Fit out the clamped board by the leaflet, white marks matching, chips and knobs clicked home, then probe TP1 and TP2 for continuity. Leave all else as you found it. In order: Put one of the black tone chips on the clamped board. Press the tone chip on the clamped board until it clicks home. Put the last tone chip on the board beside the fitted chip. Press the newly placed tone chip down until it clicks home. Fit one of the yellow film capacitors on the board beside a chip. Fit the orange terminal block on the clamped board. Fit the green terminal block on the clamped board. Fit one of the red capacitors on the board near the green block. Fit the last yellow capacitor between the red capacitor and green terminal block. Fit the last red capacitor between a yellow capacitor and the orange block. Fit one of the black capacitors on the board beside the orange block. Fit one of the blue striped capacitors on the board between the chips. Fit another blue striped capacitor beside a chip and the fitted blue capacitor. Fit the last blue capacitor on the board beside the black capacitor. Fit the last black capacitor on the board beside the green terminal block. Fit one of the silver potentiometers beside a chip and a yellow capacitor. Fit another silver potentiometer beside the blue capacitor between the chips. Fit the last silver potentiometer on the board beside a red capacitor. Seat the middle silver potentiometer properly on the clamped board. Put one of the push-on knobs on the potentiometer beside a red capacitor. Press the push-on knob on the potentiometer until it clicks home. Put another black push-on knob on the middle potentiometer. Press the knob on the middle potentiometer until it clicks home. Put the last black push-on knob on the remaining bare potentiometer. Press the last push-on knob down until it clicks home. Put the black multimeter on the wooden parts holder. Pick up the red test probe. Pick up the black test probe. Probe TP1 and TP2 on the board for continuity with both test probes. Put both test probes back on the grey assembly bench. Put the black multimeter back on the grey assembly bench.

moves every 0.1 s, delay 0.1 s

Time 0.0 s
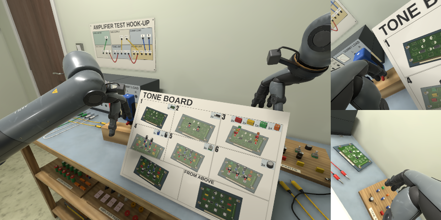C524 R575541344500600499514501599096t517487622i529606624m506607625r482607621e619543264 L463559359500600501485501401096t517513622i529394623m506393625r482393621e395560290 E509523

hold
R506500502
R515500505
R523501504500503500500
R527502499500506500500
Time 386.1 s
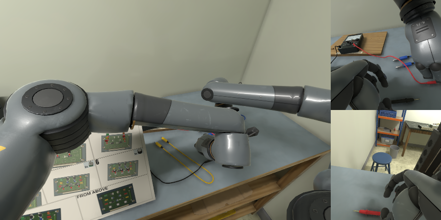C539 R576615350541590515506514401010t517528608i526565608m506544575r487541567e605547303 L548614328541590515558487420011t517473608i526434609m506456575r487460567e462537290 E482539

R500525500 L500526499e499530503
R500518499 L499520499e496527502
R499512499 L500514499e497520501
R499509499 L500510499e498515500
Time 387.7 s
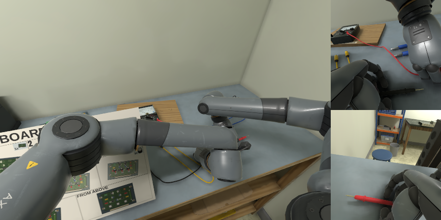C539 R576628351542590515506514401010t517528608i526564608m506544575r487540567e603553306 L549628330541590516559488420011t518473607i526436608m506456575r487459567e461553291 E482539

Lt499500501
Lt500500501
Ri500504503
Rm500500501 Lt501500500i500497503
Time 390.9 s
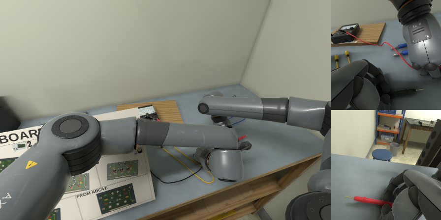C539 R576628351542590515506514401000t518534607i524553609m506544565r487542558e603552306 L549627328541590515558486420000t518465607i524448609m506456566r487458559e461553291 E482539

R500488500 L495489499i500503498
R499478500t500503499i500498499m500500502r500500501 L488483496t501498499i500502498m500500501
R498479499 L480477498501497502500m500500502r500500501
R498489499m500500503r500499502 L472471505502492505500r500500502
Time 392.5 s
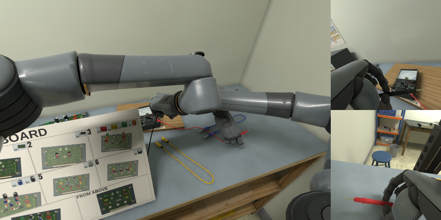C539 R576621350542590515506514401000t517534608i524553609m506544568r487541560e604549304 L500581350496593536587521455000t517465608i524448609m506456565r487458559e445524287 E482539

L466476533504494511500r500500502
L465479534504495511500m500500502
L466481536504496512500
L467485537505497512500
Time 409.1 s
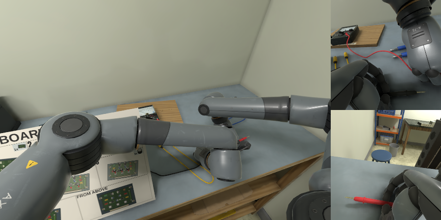C539 R576628348543589514505513401000t518535607i524553609m506544568r487542561e603550305 L549628330541590516558488419000t518465608i524448609m506456568r487458560e461552291 E482539

Lt501496499i500504498r500500499
Lt501497499
Rt500499500i500501500m500500501r500499501 Lt501499499i500501499r500500499
Rt499490501i501513501m500500504r500499503 Lt500501500i500499500r500500501
Rt500484501i502521500m500500506r500499505
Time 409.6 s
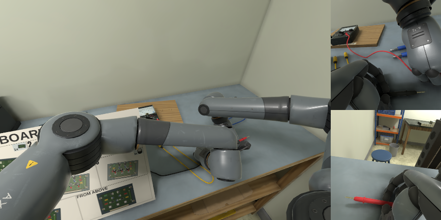C539 R576628348542589514505513401000t518535607i525554609m506544568r487542561e603550305 L549628330541590516558488419000t518465607i524448609m506456568r487458560e461552291 E482539

R500501500t500483502i502522500r500499505 Lt500502500i500498500
Rt500486501i502519499m500500503 Lt500503500i500497500
Rt500494499i501513499 Lt500506501i501494500
Ri501509500 Lt499512502i501485500m500500503r500501503
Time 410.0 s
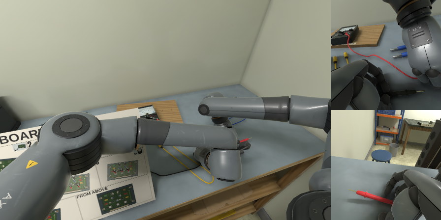C539 R576628348542589514505513401025t517518609i527575608m506544574r487540567e603550305 L549628330541590516558488419000t518467607i525446609m506456568r487458561e461552291 E482539

Lt499518500i502478499m500500505r500501504
Lt500523501i503474498m500500505r500501504
Ri500502502 Li502478498m500500504r500500503
Ri500501502 Lt500504500i501485498
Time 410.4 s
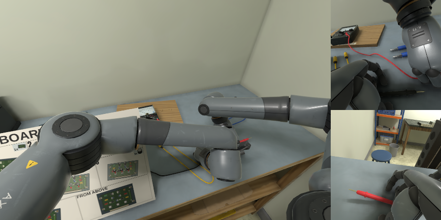C539 R576628348542589514505513401031t517515608i527581607m506544575r487540567e603550305 L549628330541590516558488419027t517484608i527425608m506456572r487460564e461552291 E482539

Ri500500503 Lt500496499i500500501m500500502r500500502
Lt499493499i499509502m500500501r500500501
Ri500500502 Lt500493500i499513502m500500498r500500498
Ri500500502 Lt500495500i499510501m500500497r500500497
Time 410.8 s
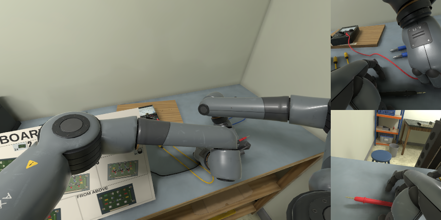C539 R576628348543589514505513401030t517515608i527580608m506544575r487540567e603550306 L549628330541590517558489419034t518486608i527416607m506456575r487460567e461552291 E482539

Ri500499502 Lt500496499i499506500m500500497r500500497
Lt500502499i500499501m500500502r500500502
Ri500498502 Li500497501
R501501501 L501499500i500496502
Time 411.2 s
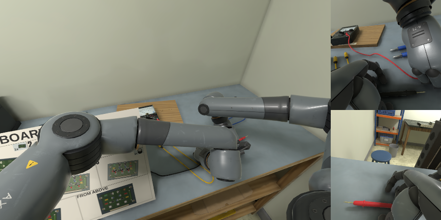C539 R576628348543589514505513401030t517515608i527579609m506544575r487540567e603550306 L549628330541590517558488419024t517482608i526426608m506456572r487460564e461552291 E482539

R501498501 L500496501i500496502r500500501
R501496502i500499501 L500494502
R500493501i500499500 L500493501i500499500
R500487500i500499498 L500488499i500501499
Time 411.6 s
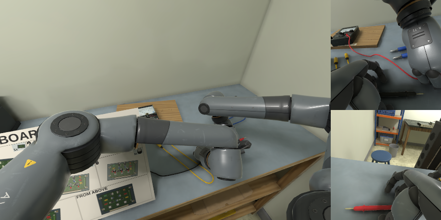C539 R576627348542590514505513401029t517515608i527577611m506544575r487540567e603549305 L548626330541590516558488419029t517484608i527422610m506456575r487460567e461551291 E482539

R500481500i500500498 L499481499
R498474500 L498473499
R495468501500501501500 L496467498499501500500
R486465507501505503500e496486502 L487463494499504502500
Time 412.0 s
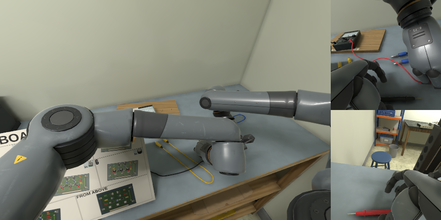C539 R576619348542590514505513401028t517515608i527577609m506544575r487540567e604546304 L548618330541590517558488419029t517484608i527422609m506456575r487460567e459547291 E482539

R475465512502510505500 L476461489499507505500
R465467516503514507500 L468463485498509506500
R459473517504516508500 L464466483497510507500
R456478518504516508500 L462468482498510507500
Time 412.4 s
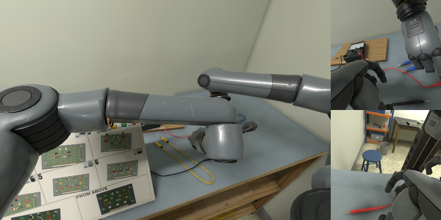C539 R566604353537592512491516402029t517515608i527577609m506544575r487540567e601542306 L539602325537592511551490415029t517485608i527422609m506456575r487460567e448537291 E482539

R456481517504516508500 L462468481498510507500
R455483516504516508500 L461469480498511508500e459483487
R454484516504516508500 L461469480498511508500
R454486517504516508500 L461470480499511508500
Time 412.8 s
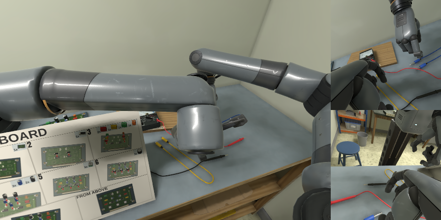C539 R547596360529595508466518408029t517515608i527577609m506544575r487540567e593542313 L523588317529596504538493408029t517485608i527422609m506456575r487460567e430528286 E482539

R454488517505516509500 L461470480499511508500
R454489517505516509500 L461470480499511508500
R455490516505516509500e482499510 L461471480499511508500
R455492517505516509500e482498509 L460472479500511508500
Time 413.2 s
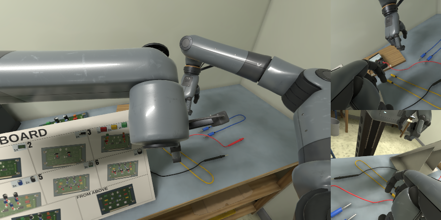C539 R526590367519598508442517420029t517515608i527577609m506544575r487540567e584543318 L505576308518598500523496403029t517485608i527423609m506456575r487460567e413521276 E482539

R455494518505516509500e482499508 L460472479500511508500
R456496519505516509500 L461473480500511507500
R456496520506516509500 L463475481500510507500
R457498521506515509500 L470481484501508506500
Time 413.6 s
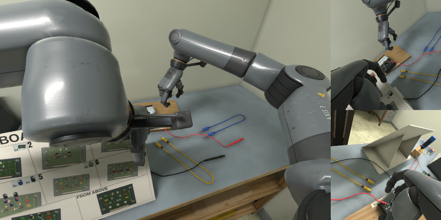C539 R506587374508599510423513437029t517515608i527577609m506544575r487540567e576542322 L488563299507600499508499400029t517485608i527423609m506456575r487460567e398519261 E482539

R458500522507515509500 L478486488500507505500
R461502522507515509500 L488492494500504503500
R464503522506513509500e484501504 L496497499
R471504519505511508500e487501503 L500500500
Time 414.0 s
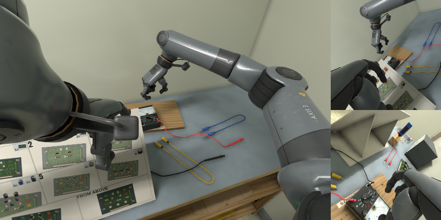C539 R487586384499599516410506458029t517515608i527577609m506544575r487540567e568544325 L478557294500600501498501400029t517485608i527423609m506456575r487460567e390519249 E482539

R478504514505508506500
R488503507504505503500
R496502503
hold
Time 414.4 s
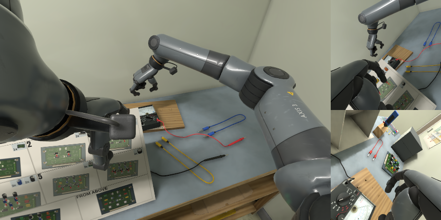C539 R477587389493597522405500470029t517515608i527577609m506544575r487540567e563544325 L478556293500600500498500400029t517485608i527423609m506456575r487460567e390519249 E482539

R501501500
hold
Rt500498503i500505502m500501503
Rt499487511i502519506m500506517r500500510
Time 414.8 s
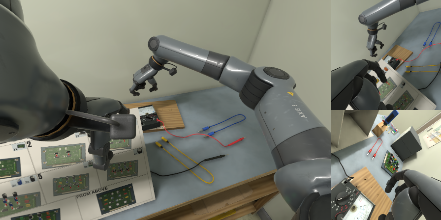C539 R477587390493597523405500470029t517515608i527577609m506544575r487540567e563545325 L478557293500600500498500400029t517485608i527423609m506456575r487460567e390519249 E482539

Rt499471512i503537503m500536537r499519536
Rt499459502i504545495m500569534r495561546 L500500500
Rt500460489m500580514r493580529
Ri502517493r493573502
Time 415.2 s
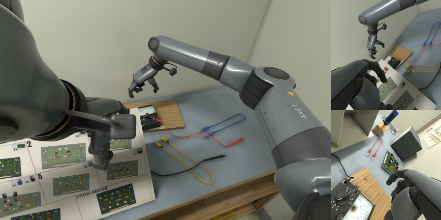C539 R477587390493597523405500470088t516489620i530612613m506574612r486556603e563545326 L478557293500600500498500400029t517485608i527423609m506456575r487460567e390519249 E482539

hold
Rt500489491i500502499r498516492
Rm500502499
Rt500499498
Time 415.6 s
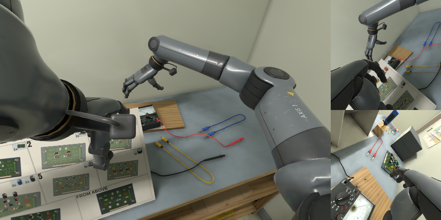C539 R477587390493597523405500470096t517464608i532629607m506630608r480629606e563545325 L478557293500600500498500400029t517485608i527423609m506456575r487460567e390519249 E482539

hold
R500502500t500503502i500497503m500497503r500497503
R500510500t500506507i499492508m500491508r501491508
R500521499t500512510i499489510m500488510r501488510
R500533499t500512508i498487510m500488510r501488509
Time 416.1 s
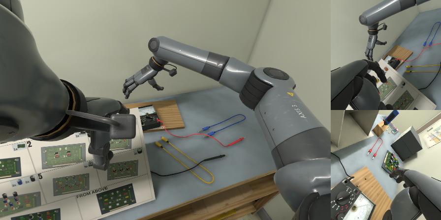C539 R477589390493597523405500470096t517466609i531627609m506628611r480627607e563546326 L478557293500600500498500400029t517485608i527423609m506456575r487460567e390519249 E482539

R500539499500499500500t500512505i499491505m500492505r501494504
R500537499t500508503i499493504m500494504r501494504
R500532499t500500501i500496502m500498500
R500525500t499506503i499490503m500496500e498509500
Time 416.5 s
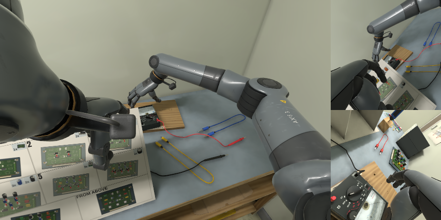C539 R477604389493597522405500469096t517480618i530614619m506616620r481616616e564553326 L478557293500600500498500400029t517485608i527423609m506456575r487460567e390519249 E482539

R500520500t500496498i500499501m500498501e498505500
R500516500t500498498
R500514499t500502500i501505498m500502500
R500512500t500502500i500501499m500500501
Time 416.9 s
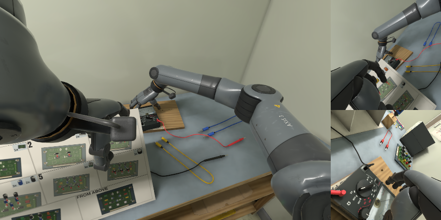C539 R477614390493597522405500469096t517479618i530611621m506613621r481613618e563557326 L478557293500600500498500400029t517485608i527423609m506456575r487460567e390519249 E482539

R500511499
R500507499m500499501
hold
hold
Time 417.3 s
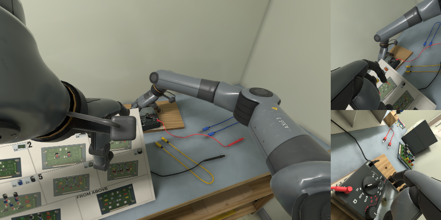C539 R477618389493597523405500469096t517482618i530612620m506613622r481613618e563559325 L478557293500600500498500400029t517485608i527423609m506456575r487460567e390519249 E482539

R500499500t500498500i500498501m500499501r500499501
Rt501504503i498484505m500483503r501486504
Rt502514506r502483504
Rt502517505i498484504m500483502r502483504
Rt503525505i500497502m500485501r502483502
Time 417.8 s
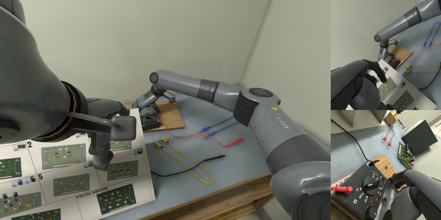C539 R477618389493597523405500469096t517484621i529601624m506601624r482602621e563559325 L478557293500600500498500400029t517485608i527423609m506456575r487460567e390519249 E482539

Rt505536504i499489501m500483499r502483501
Rt505539503i498483502m500483499r502483501
Rt503537503r502483500
Rt500537502i499485502
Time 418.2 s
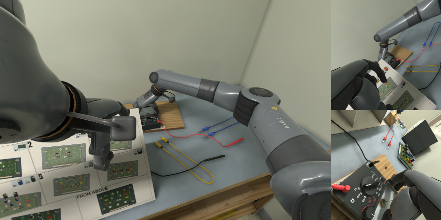C539 R477618390493597523405501469090t521490623i528598624m506597625r483595623e562558326 L478557293500600500498500400029t517485608i527423609m506456575r487460567e390519249 E482539

Rt499537503
hold
Rt498538503i499486502
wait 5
R501495500
R501487500
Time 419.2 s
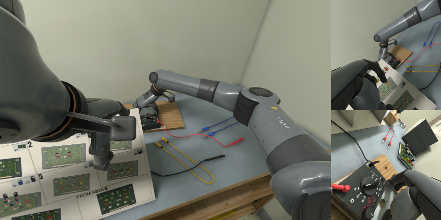C539 R477618390494597523405501469091t521489622i528597625m506596625r483595623e562558326 L478557293500600500498500400029t517485608i527423609m506456575r487460567e390519249 E482539

R505476501
R511469501
R518466501
R523468501e517484497
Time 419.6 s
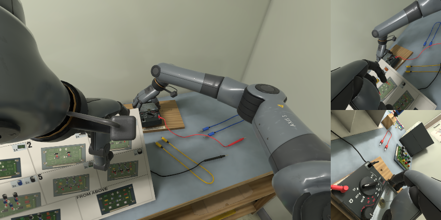C539 R479610390493597523405500469091t521489622i528597625m506596625r483595622e565555325 L478557293500600500498500400029t517485608i527423609m506456575r487460567e390519249 E482539

R529473503e518485497
R533478504499499500500e518490495
R535482504e518494494
R537485504e518493494
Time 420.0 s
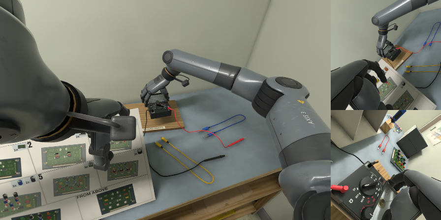C539 R491598391492597523405500469091t521489622i528597625m506596625r483595622e574550323 L478557293500600500498500400029t517485608i527423609m506456575r487460567e390519249 E482539

R538490504e518496493
R538492505e517496492
R538495505e515497493
R538498506e512499495
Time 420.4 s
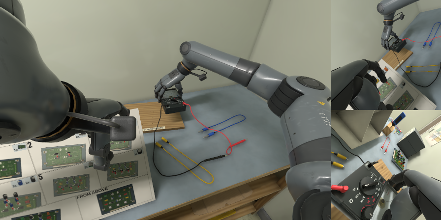C539 R507594393492597523405500468091t521489622i528597625m506596625r483595622e582548320 L478557293500600500498500400029t517485608i527423609m506456575r487460567e390519249 E482539

R538501507e510501496
R538504507499499500500e508500495
R538507507
R536510508
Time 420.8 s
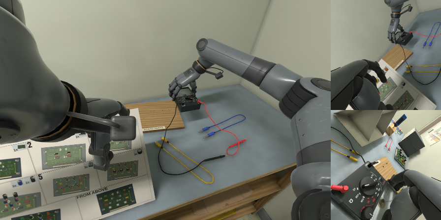C539 R524594397492597523405500468091t521489622i528597625m506596625r483595622e587548317 L478557293500600500498500400029t517485608i527423609m506456575r487460567e390519249 E482539

R534514510
R531517510
R526519510
R521520510
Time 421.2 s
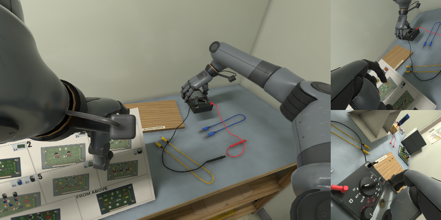C539 R539600401492597523405499467091t521489622i528597625m506596625r483595622e587550317 L478557293500600500498500400029t517485608i527423609m506456575r487460567e390519249 E482539

R515520509500499499500
R510518509
R506516508
R504515506
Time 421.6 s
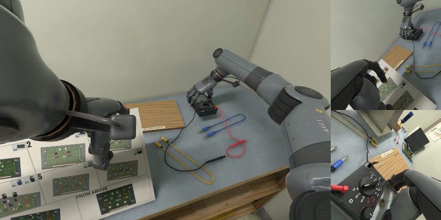C539 R546609406492597523406500466091t521489622i528597625m506596625r483595622e582555320 L478557293500600500498500400029t517485608i527423609m506456575r487460567e390519249 E482539

R503514506
R503512506
R501506503
R500501500
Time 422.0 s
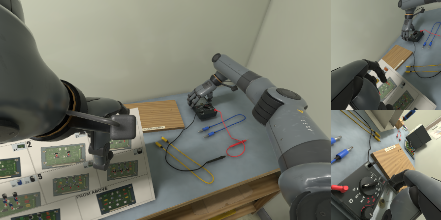C539 R548616409492597523406500467091t521489622i528597625m506596625r483595622e574558323 L478557293500600500498500400029t517485608i527423609m506456575r487460567e390519249 E482539

hold
R500499499499500500500
hold
hold
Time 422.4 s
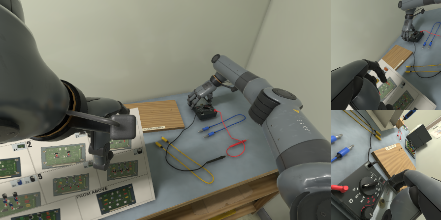C539 R548617409492597523406500467091t521489622i528597625m506596625r483595622e572558323 L478557293500600500498500400029t517485608i527423609m506456575r487460567e390519249 E482539

R500498500
hold
R500501499
R500504499
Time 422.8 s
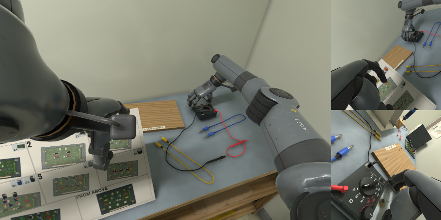C539 R548617409492597522406500467091t521489622i528597625m506596625r483595622e571558323 L478557293500600500498500400029t517485608i527423609m506456575r487460567e390519249 E482539

R500506499
R500505499
R500505499
R500505499
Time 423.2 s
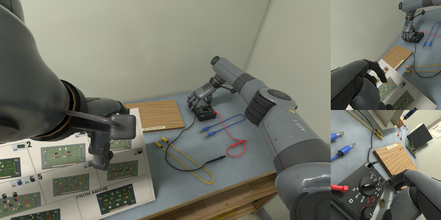C539 R548620409492597522406500467091t521489622i528597625m506596625r483595622e571559323 L478557293500600500498500400029t517485608i527423609m506456575r487460567e390519249 E482539

hold
hold
hold
R500500500
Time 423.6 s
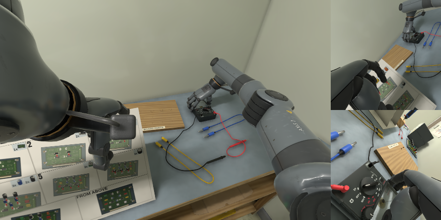C539 R548621409492597522406500466091t520489622i528597625m506596625r483594623e570559324 L478557293500600500498500400029t517485608i527423609m506456575r487460567e390519249 E482539

hold
R500502500
R500503500
hold
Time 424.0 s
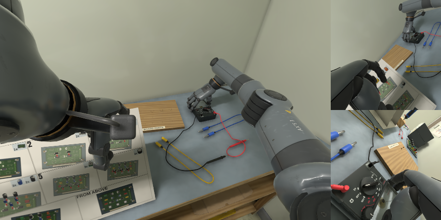C539 R548621409492597522406500466091t520489622i528597625m506596625r483594623e569559324 L478557293500600500498500400029t517485608i527423609m506456575r487460567e390519249 E482539

hold
R500504500t499529504i499490502m500488500r501489500
Rt500509502i500497501m500496500r500496500
Rt500499500i500501500m500501500r500501500
Rt500499500i500501500m500501500r500501500
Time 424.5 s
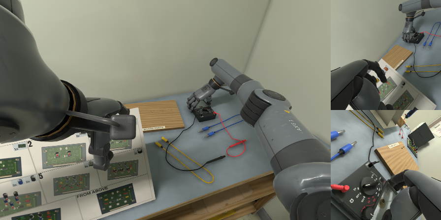C539 R548621409493597522406501467092t520489622i528598625m506596625r483595622e568560325 L478557293500600501498501400029t517485608i527423609m506456575r487460567e390519250 E482539

R501503500t500499500i500501500m500502500r500502500
Rt500501500i500502500m500502500r500502500
Rt500499500i500504500m500507500r499506500
Rt498495497i501510497m500513498r499514497
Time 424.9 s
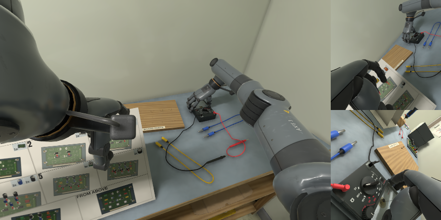C539 R548622409493597522406500467096t520484621i529602624m506599625r483597622e568560325 L478557293500600500498500400029t517485608i527423609m506456575r487460567e390519249 E482539

Rt497490494i502514494m500515495r499514495
Rt497492494i501513493r499511495
Rt498499499i501507496
Ri500503498r500503498
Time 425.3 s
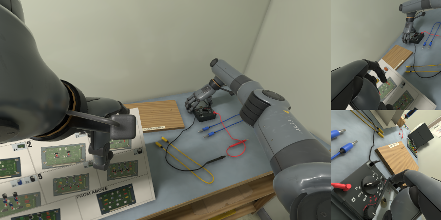C539 R548622409492597522406500467096t518478617i530614620m506613621r482612618e568560324 L478557293500600500498500400029t517485608i527423609m506456575r487460567e390519249 E482539

hold
Rt500501500
hold
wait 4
R500496500
